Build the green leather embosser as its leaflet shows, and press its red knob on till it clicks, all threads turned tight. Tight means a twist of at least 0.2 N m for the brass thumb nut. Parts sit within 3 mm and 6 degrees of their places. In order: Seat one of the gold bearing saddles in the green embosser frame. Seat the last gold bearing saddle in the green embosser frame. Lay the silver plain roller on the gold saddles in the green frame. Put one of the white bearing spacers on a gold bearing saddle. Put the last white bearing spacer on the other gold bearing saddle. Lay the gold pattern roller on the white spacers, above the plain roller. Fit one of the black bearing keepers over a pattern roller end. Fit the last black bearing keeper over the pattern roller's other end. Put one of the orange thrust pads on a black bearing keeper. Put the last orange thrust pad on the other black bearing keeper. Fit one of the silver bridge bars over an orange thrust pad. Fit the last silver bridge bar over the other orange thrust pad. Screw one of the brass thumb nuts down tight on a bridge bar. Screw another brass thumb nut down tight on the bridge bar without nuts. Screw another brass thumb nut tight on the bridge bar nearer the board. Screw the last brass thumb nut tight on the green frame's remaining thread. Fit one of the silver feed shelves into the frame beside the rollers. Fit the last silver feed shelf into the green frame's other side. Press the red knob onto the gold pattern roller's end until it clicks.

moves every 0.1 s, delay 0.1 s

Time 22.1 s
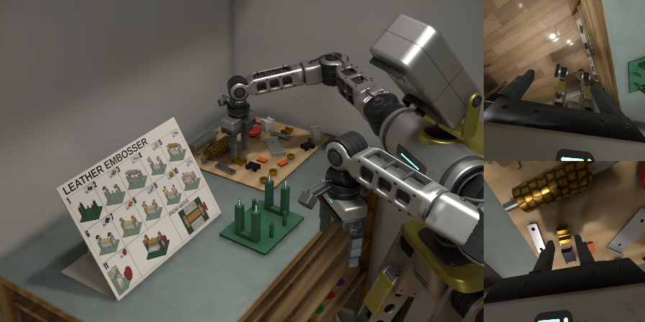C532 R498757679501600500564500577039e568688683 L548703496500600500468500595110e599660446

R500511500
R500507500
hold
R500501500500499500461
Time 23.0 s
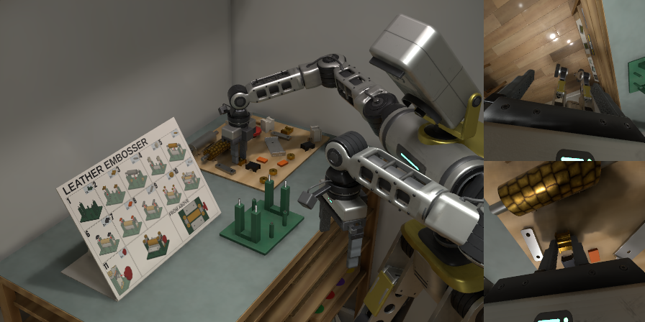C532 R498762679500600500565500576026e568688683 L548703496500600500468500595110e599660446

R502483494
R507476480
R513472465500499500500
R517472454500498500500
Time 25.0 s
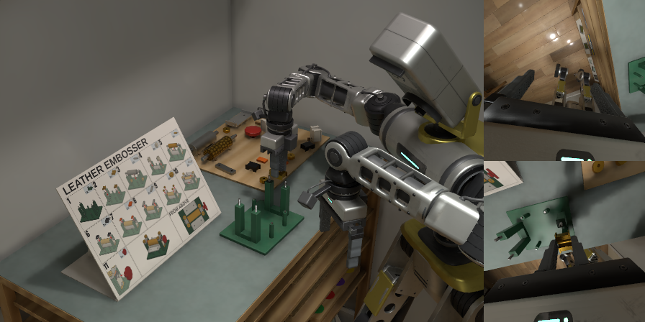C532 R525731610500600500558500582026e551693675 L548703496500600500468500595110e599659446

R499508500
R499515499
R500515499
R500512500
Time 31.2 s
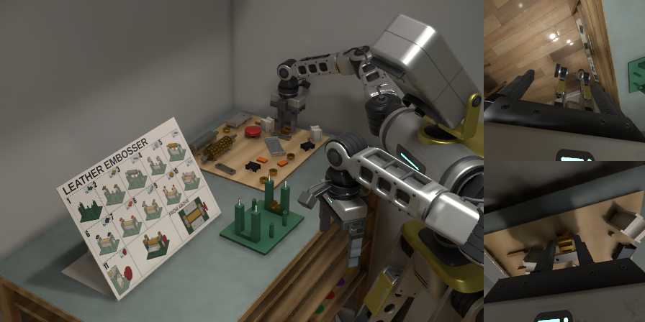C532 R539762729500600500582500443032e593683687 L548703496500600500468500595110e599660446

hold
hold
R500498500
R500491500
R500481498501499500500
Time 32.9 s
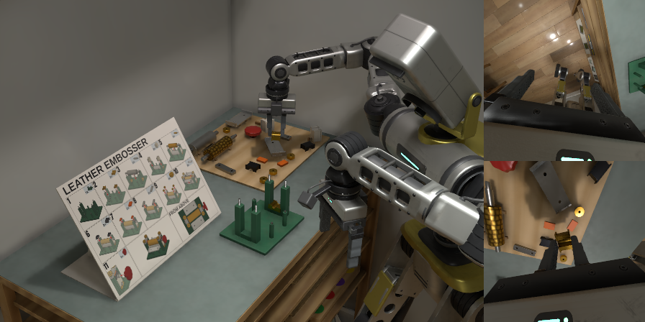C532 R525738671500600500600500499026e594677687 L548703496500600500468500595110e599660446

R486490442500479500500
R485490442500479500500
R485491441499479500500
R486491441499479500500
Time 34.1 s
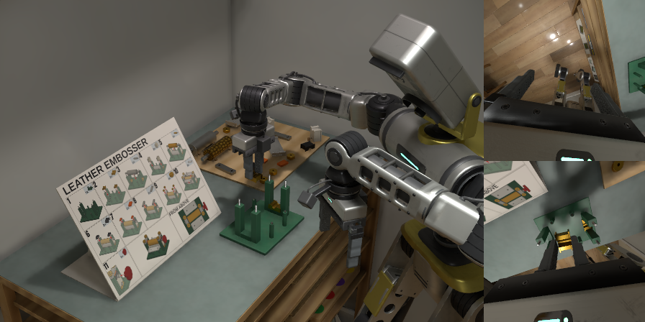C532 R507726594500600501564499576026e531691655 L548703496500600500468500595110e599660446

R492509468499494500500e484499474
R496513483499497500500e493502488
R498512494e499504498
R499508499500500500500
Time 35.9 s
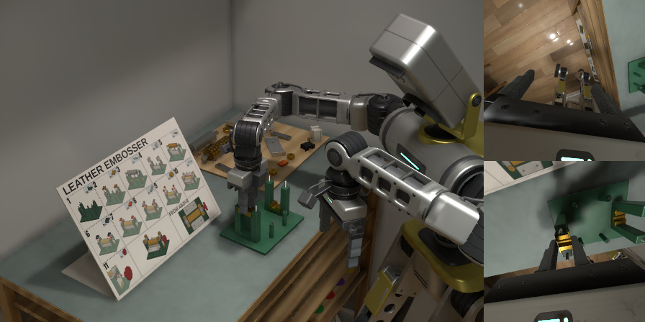C532 R504743581500600500558500582026e528698649 L548703496500600500468500595110e599660446

R500525500
R500520500
R501515500
R500509500
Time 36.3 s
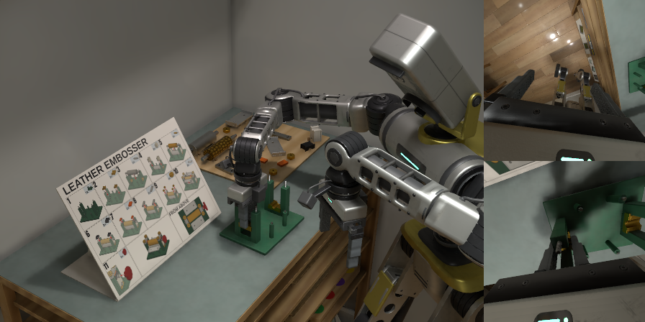C532 R504753581500600500558500582026e528701649 L548703496500600500468500595110e599660446

R500505499
hold
hold
R501500500
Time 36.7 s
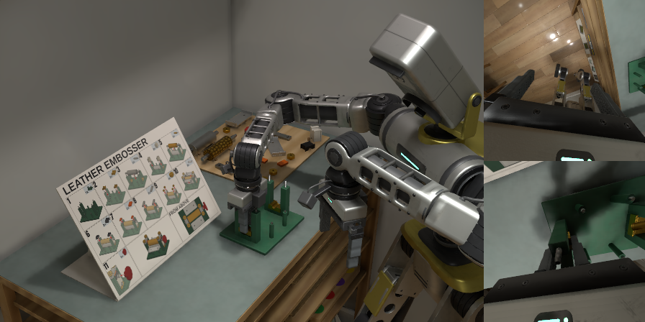C532 R504755581500600500558500582026e528702649 L548703496500600500468500595110e599660446

hold
R501500500500499500510
hold
R500500500500500500500
hold
R499499500
R500491500
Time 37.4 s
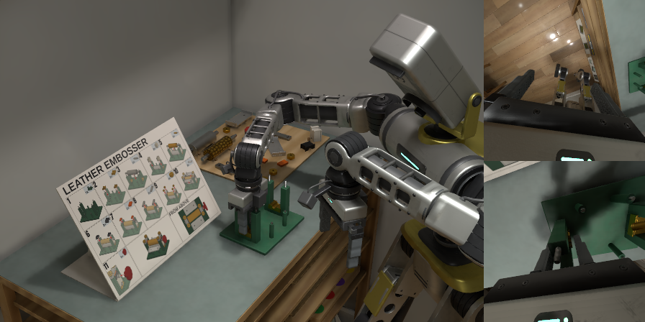C532 R505755581500600500557500582036e529702649 L548703496500600500468500595110e599660446

R500481500
R500471500
R500463501e497482499
R499452504500499500500
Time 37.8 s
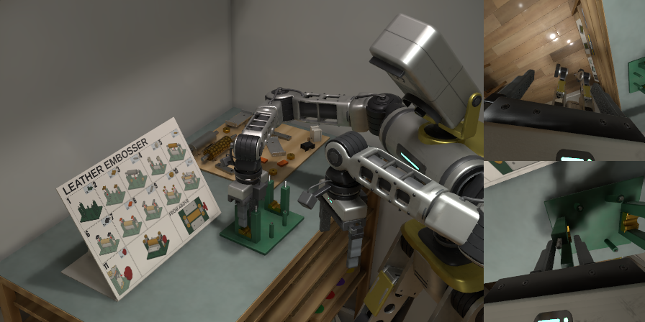C532 R505746581500600500557500582036e528697649 L548703496500600500468500595110e599660446

R497448512501497499513
R491467534502491499500
R485491556502484498500
R483505567503479498500
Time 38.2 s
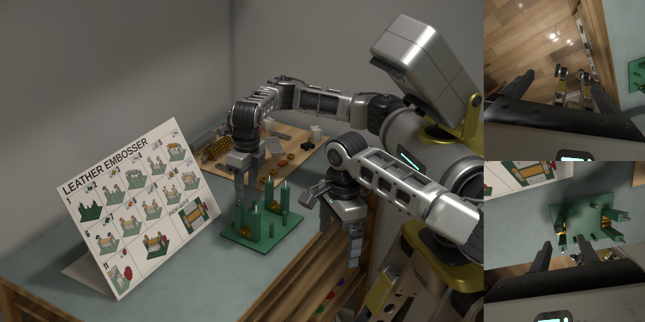C532 R502729592500600502549498587049e532691657 L548703495500600500468500595110e599660446

R483509568504475498500
R483510567505472499500
R482510567506470499500
R482510568506469500500
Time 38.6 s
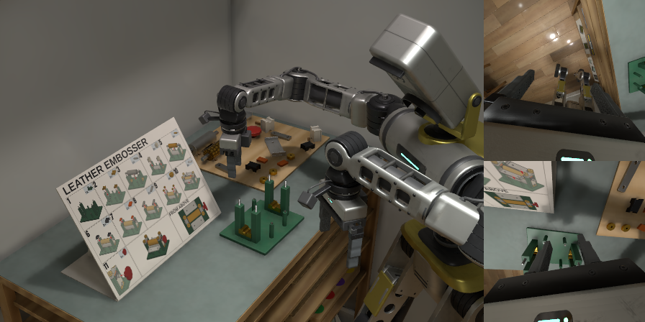C532 R494732621501600508512492599049e544692669 L548703496500600500468500595110e599660446

R481510567506468501500
R481509567506467502500
R481509567506467502500
R480510567506469502500
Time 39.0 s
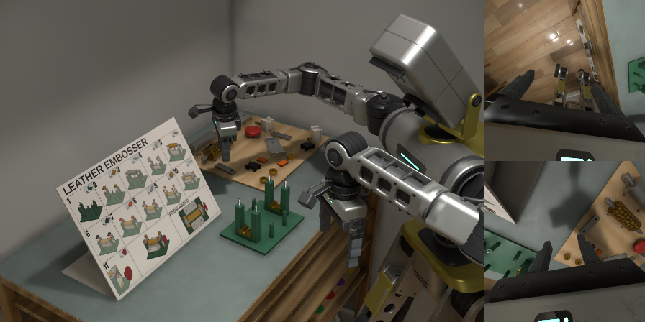C532 R485737651494599515465484592049e553691676 L548703496500600500468500595110e599660446

R480510566505470503500
R480509566504472504500
R480509565504475504500
R482511560503480503500
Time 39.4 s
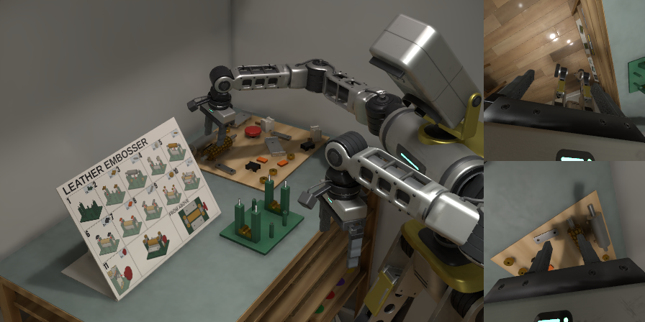C532 R477741680483597516431477568049e558691679 L548703496500600500468500595110e599660446

R484512551502484503500
R488514535502490503500e491501495 Le500500500
R493514519
R496510507501499501500
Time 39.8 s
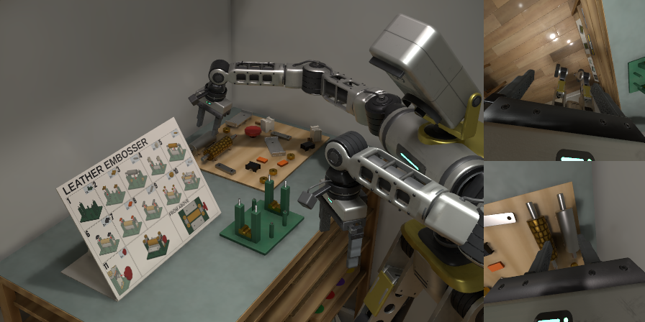C532 R471746700477596515419473553049e554692677 L548703496500600500468500595110e599660446

R498508502
R499505499
R499502499
hold
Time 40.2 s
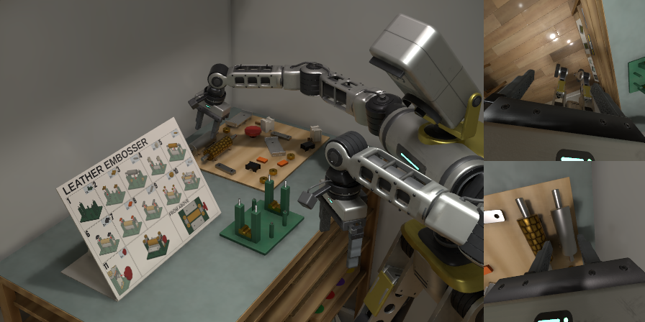C532 R471749701477596515419472552049e554692677 L548703496500600500468500595110e599660446

hold
hold
R495512502
R491523504
R492525504
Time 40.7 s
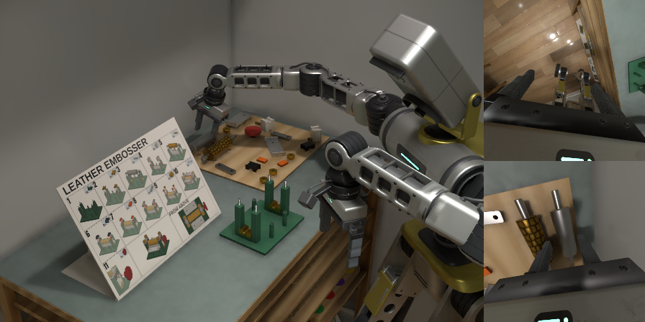C532 R469753701477596515419472552049e551694675 L548703496500600500468500595110e599660446

R495519504500501500500
R497513503
R498508501500500500500
hold
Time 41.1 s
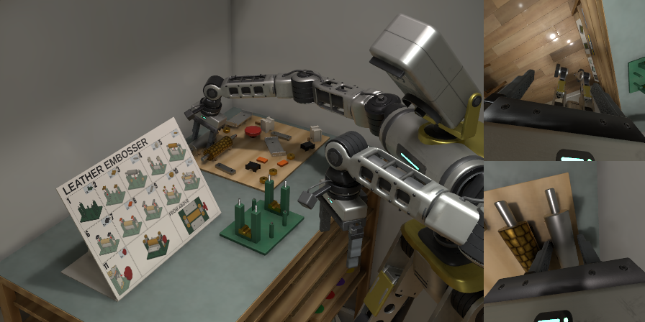C532 R467760703477596515420472553049e547697672 L548703496500600500468500595110e599660446

hold
R501500500500500500460
R500500500500500500460
R500500500500500500460
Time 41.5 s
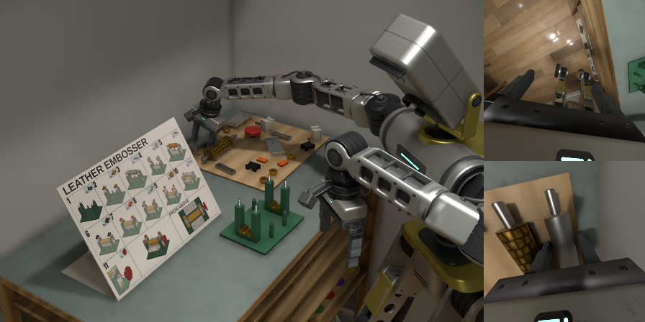C532 R467761702477596515420473553039e547697672 L548703496500600500468500595110e599660446

R500500500500500500490
R500499500500500500490
R500495500500500500490
R500490501
R500484500
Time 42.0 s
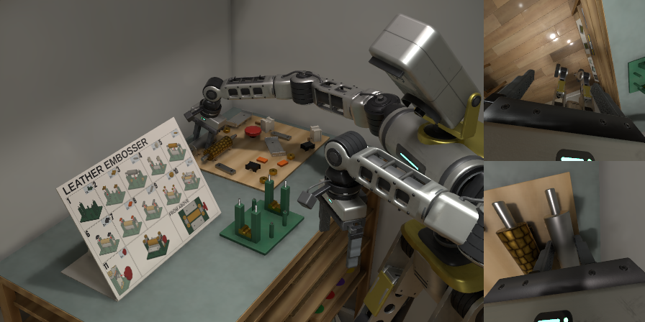C532 R467760703478596515419473553039e547697672 L548703496500600500468500595110e599660446

R500478499
R500468499
R502463496
R507464483499500500500
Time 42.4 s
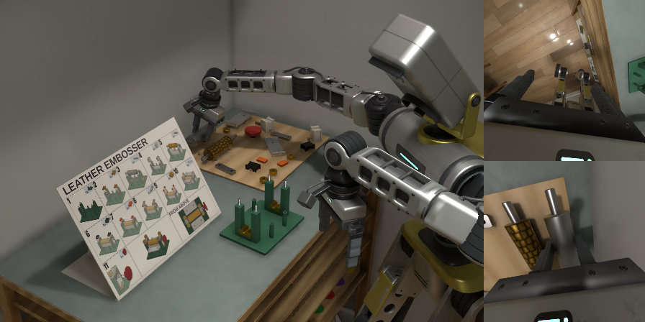C532 R467749702478596515419473553039e549693674 L548703496500600500468500595110e599660446

R513468469499500499500
R517475460499500498500
R519482456498500498500
R520487455498501498500
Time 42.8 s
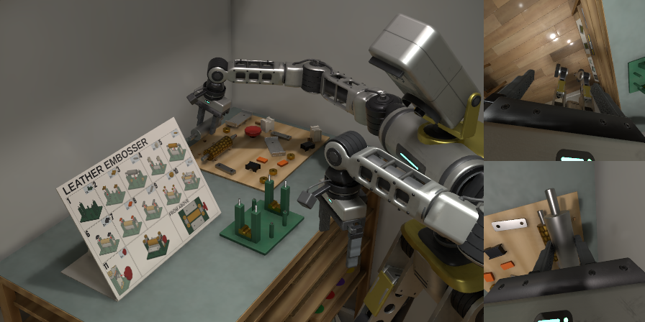C532 R474740687480597513419476553039e557690679 L548703496500600500468500595110e599660446

R520489454498501497500
R520489453498500497500
R520489453497500497500
R520489454497500497500
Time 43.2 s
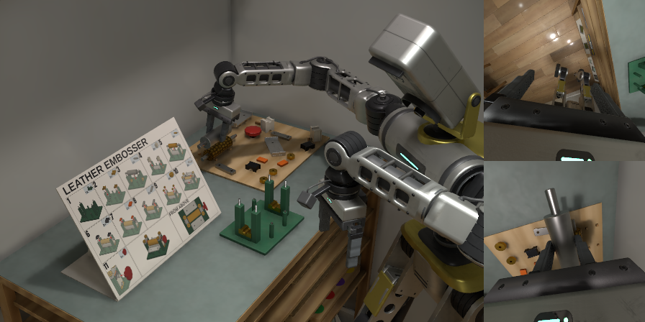C532 R483736667485598510419481555039e561690680 L548703496500600500468500595110e599660446

R520489454498500497500
R520489453497501497500
R520489453497501497500
R520489453497500496500
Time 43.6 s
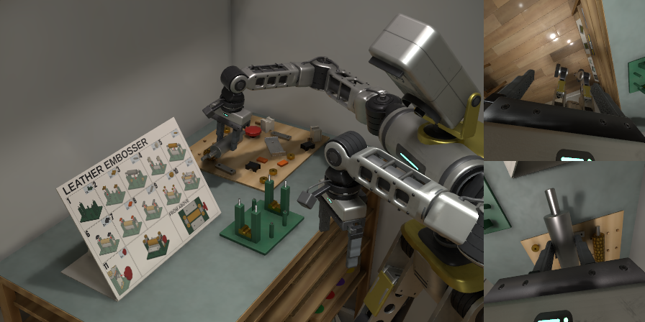C532 R491733648489599507419487557039e559690680 L548703496500600500468500595110e599660446

R520489453498500497500e487498493 Le500500500
R520489453498500497500e486497492
R520489453497500497500e483499490
R520490453497500497500e481500488
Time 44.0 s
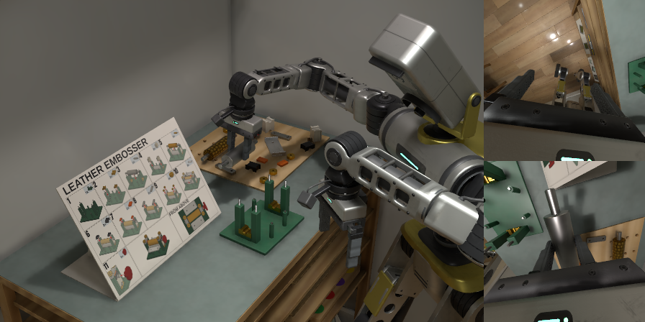C532 R500730628494600504418493557039e553689676 L548703496500600500468500595110e599660446

R520489453498500497500e479500486
R520490453498500497500e476499483
R520492454498500497500e476499481
R519497458498500498500e477498481
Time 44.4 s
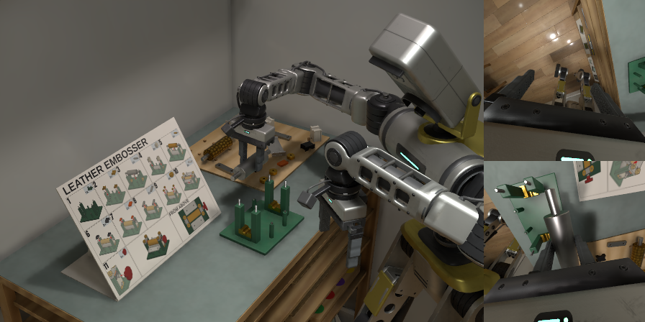C532 R509727608498600501418498558039e543689669 L548703496500600500468500595110e599659446

R516501463499500498500e480501482
R511507474e486502488
R507510485
R504508494
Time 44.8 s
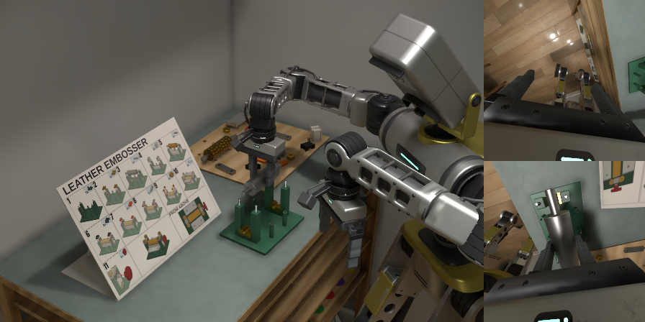C532 R514731596500600501418500558039e537690663 L548703496500600500468500595110e599660446

R502504498499500500500
R500500499
hold
hold
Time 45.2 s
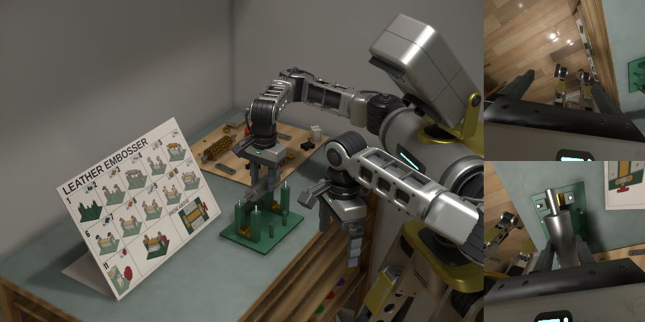C532 R514733596500600500418500558039e537691663 L548703496500600500468500595110e599660446

R501496500
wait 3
R500503500
R501510500
R501513500
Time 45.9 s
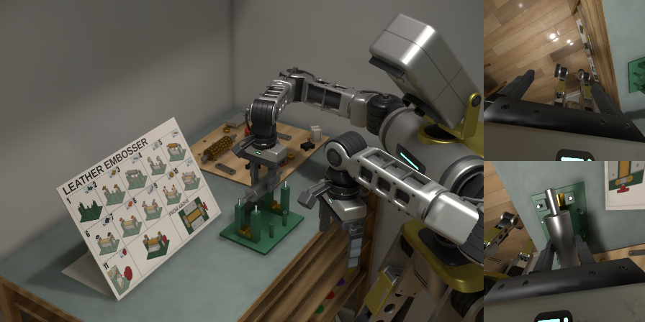C532 R514735596500600500418500558039e538692663 L548703496500600500468500595110e599660446

R501512500
R501514500
R501516500
R500517500
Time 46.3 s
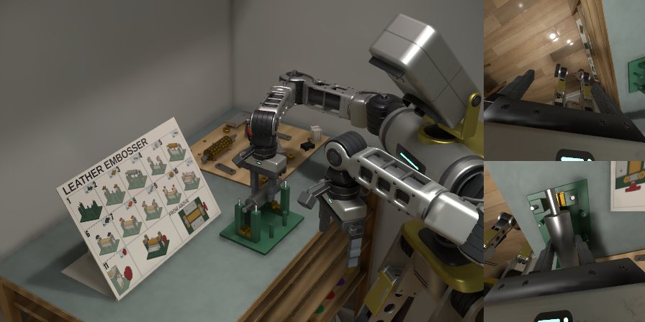C532 R515743596500600500418500558039e538694664 L548703496500600500468500595110e599660446

R500517500
R501517500
R501516500
R500513500
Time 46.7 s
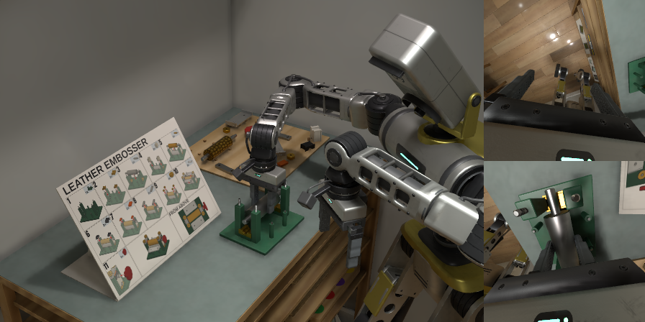C532 R515752596500600500418500558039e539697664 L548703496500600500468500595110e599660446

R500510500
R501507500
R501508500
hold
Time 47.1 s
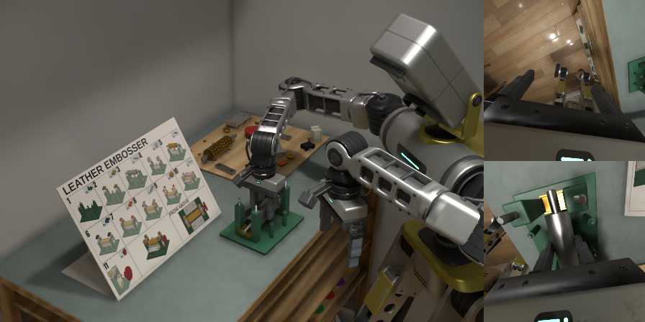C532 R514755596499600500419500558039e538698664 L549703496500600500468500595110e599659446

hold
R501501501
R501494501
R501487500
R501480500
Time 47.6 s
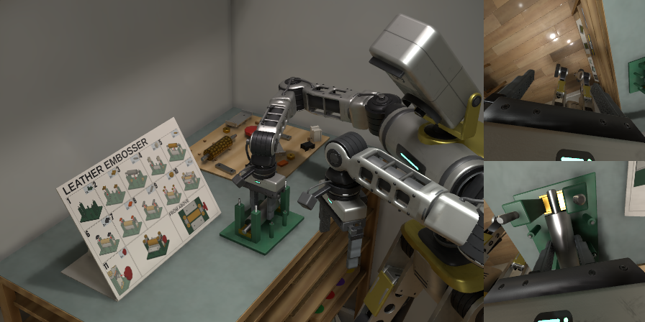C532 R514755596500600500418500558039e539698664 L548704496500600500468500595110e599660446

R501478499
R500479500
R500480500e498492498
R500479500e498491498
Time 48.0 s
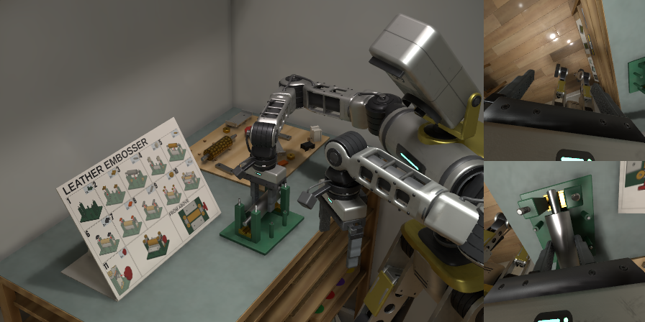C532 R514747596500600500418500558039e538695664 L548703496500600500468500595110e599660446

R500480500e499491500
R500480499
R500480500
R500480500
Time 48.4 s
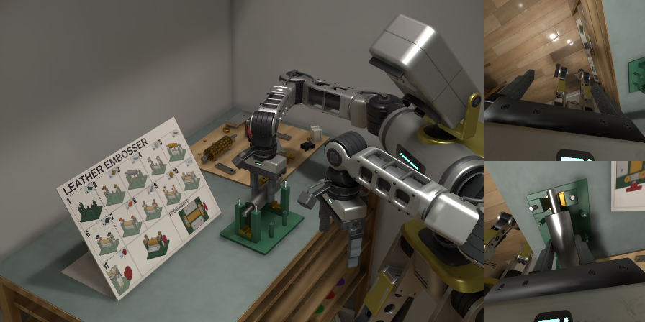C532 R514740596500600500418500558039e538692664 L548703496500600500468500595110e599660446

R500483500
R501486499
R501490499
R500492500
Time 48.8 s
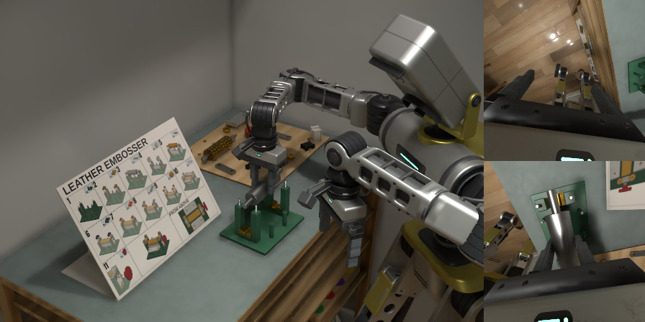C532 R514734596500600500418500558039e537691663 L548703496500600500468500595110e599660446

R500494500
hold
hold
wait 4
R500503500497501502500
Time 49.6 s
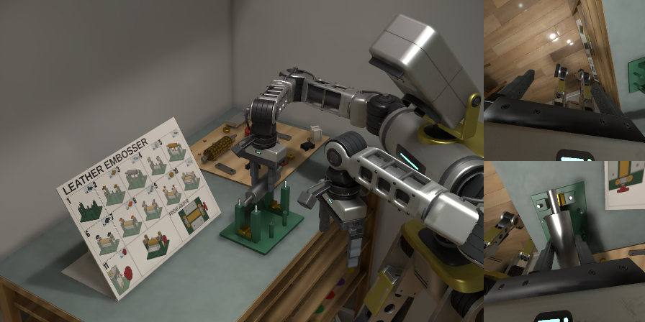C532 R514733596500600500418500558039e537691663 L548703496500600500468500595110e599660446

R500510500495501504500
R501513500495501504500
R501512499
R500514500
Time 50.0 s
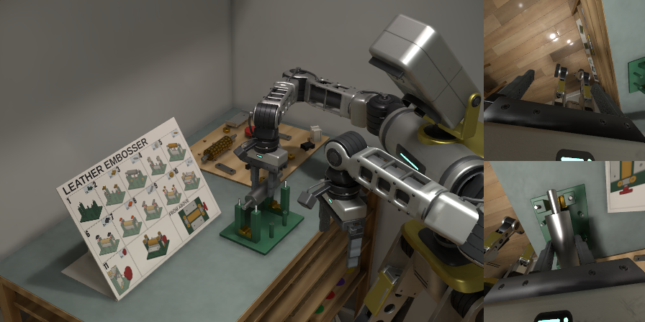C532 R514739596495600493419500559039e541693667 L548703496500600500468500595110e599660446

R500516500
R501518500
R501518500
R501517500
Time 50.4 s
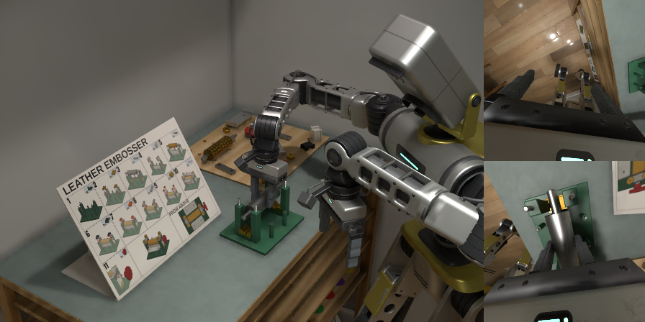C532 R514748595495600493419500559039e541696667 L548703496500600500468500595110e599660446

R501516500
R501514500
R500511500
R501508500
